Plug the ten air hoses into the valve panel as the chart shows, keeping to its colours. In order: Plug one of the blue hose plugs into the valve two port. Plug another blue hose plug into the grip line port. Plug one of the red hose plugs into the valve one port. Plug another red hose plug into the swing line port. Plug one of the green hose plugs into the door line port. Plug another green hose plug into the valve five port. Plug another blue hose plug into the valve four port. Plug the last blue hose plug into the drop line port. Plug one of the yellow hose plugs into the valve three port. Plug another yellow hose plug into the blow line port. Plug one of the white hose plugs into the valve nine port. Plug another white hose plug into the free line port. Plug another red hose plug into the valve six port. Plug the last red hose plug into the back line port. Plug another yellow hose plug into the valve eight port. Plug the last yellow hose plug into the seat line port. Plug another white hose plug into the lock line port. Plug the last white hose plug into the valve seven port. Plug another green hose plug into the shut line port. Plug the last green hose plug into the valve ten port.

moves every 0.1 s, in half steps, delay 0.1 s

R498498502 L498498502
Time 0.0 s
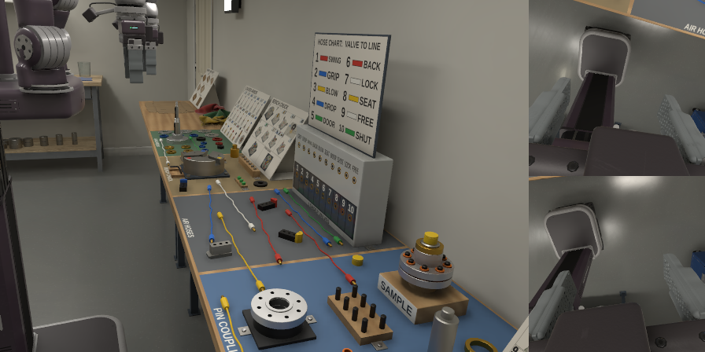C519 R430533509501600500539499408094e374442534 L417537596500600499538499408094e358445616

R497504508500502498500 L495504507500498498500
R497514516501508496469 L489514514501492496469
R497532528501516494500e506494501 L481530525503484494500e495500503
R497548542503522492469e512494500 L473546538503478492469
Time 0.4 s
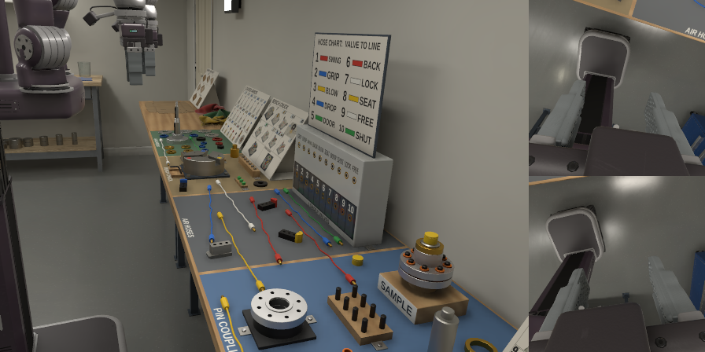C519 R430536512503600500533499406063e374441534 L415540599502600500544499410063e358445616

R495562552504528490500 L469558547506472491500
R496570558502532488493 L466562555506468489493
R496572560502532486500 L464564557508468489500
R496572560502532486500 L464566557508468489500
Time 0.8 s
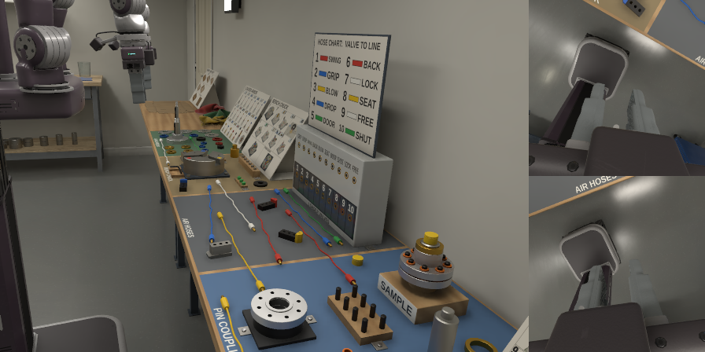C519 R430551524511599500512499401027e378443535 L409554610509599506562499422027e357445618

R496570558500534486500 L464566555510466490500
R498570557498534486500 L464564555510466490500
R499568555498532486500 L464562553510468492500
R497566554500528486500 L467560551509470493500
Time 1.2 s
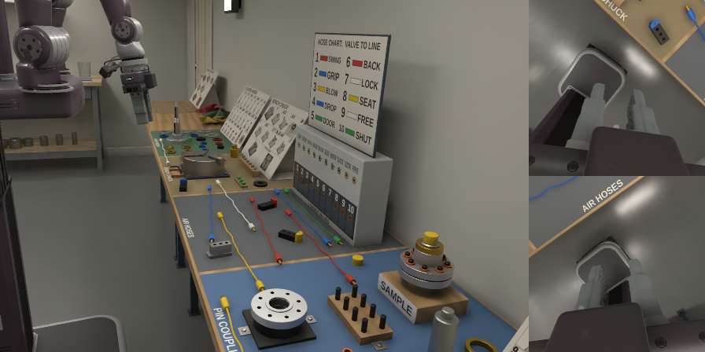C519 R430566535519598495487498401027e387448539 L402568621513598515579499439027e362450619

R495562552500528488500 L467556549511472494500
R494556546500526490500 L468550543511474494500
R495548538498522489500e506528513 L471544540509476493500e503540507
R498542532500518490500 L480536533507482495500
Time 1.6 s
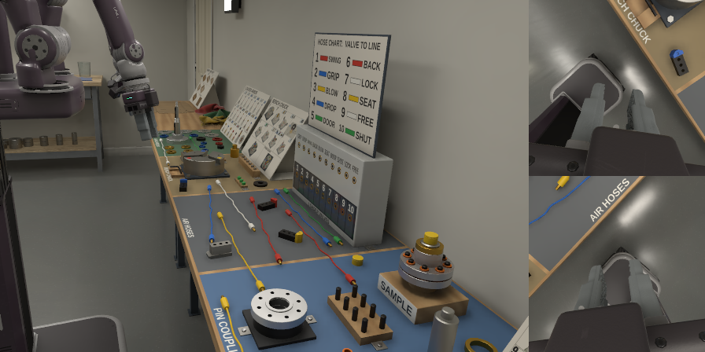C519 R430578545525596490469499405027e385461544 L395579631513596524590499456027e365458620

R501534527499514492500 L485528526507486497500
R501518516499510494500e510516514 L491516517504490499500
R499506506500504498500e507506507
Re500502500 L498500502e502500500
